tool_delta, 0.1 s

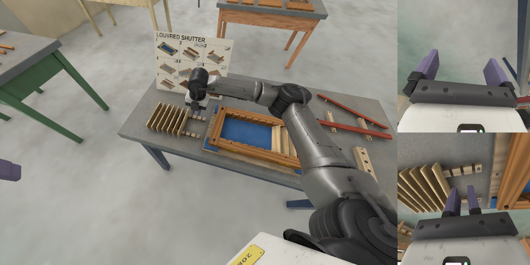R -10 504 415, -5 100 1, 96 5 -28, 18. L -457 298 43, 0 100 0, 84 0 55, 94. Base. Head -33 60. Camera 588, 0 87 50, 100 0 0

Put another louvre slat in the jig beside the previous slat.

R497454510495500500500 L500500500500500500500 B500500500
